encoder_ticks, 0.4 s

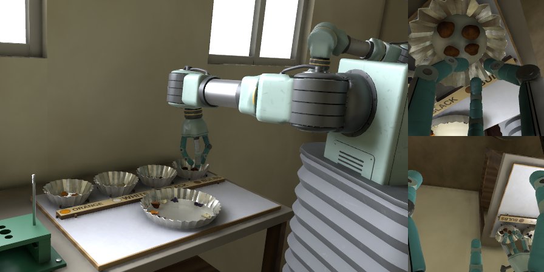R joints 103 23 -84 104 -117 121 132, 448 -65 258, 0 0 -100, 0 100 0, 142, tips 0 -82 147, 71 41 147, -71 41 147. L joints 85 28 -94 54 -111 98 -76, 625 227 67, -7 -14 -99, 33 -94 12, 24, tips 0 20 146, 18 -10 146, -17 -10 147. Torso joints 347. Base. Camera -560 646 468, 91 -33 -24, -32 -94 9
3219,2307,1091,3232,716,3420,3546,142,0,-82,147,71,41,147,-71,41,147,3013,2363,981,2662,787,3167,1182,24,0,20,146,18,-10,146,-17,-10,147,347,0,0,2048

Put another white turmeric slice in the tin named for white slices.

3219,2307,1091,3232,716,3420,3547,142,0,-82,147,71,41,147,-71,41,147,3022,2560,982,3080,721,3151,1437,26,0,20,146,18,-10,146,-18,-11,147,346,0,0,2048
